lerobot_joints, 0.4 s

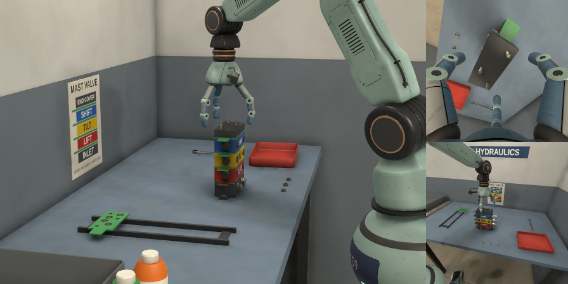R joints 57 16 95 10 63 -37, 264 -397 198, 0 1 -100, 92 -40 -1, 120, tips 0 -68 147, 59 34 147, -59 34 147. Torso joints 199. Base. Camera 583 1232 505, -17 -96 -22, -98 17 0
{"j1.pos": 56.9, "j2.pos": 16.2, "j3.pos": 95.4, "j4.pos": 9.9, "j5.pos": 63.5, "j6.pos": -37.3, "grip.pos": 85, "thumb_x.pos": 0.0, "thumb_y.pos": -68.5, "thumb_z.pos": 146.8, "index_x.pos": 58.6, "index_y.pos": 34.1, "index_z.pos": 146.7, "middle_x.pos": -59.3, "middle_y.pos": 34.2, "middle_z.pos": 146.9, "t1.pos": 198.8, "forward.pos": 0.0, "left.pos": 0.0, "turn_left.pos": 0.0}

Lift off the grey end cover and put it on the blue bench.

{"j1.pos": 56.5, "j2.pos": 17.4, "j3.pos": 97.5, "j4.pos": 10.2, "j5.pos": 59.9, "j6.pos": -37.6, "grip.pos": 72, "thumb_x.pos": 0.0, "thumb_y.pos": -64.9, "thumb_z.pos": 148.0, "index_x.pos": 47.3, "index_y.pos": 27.4, "index_z.pos": 147.7, "middle_x.pos": -47.1, "middle_y.pos": 27.8, "middle_z.pos": 147.9, "t1.pos": 198.8, "forward.pos": -0.1, "left.pos": 0.1, "turn_left.pos": 0.0}
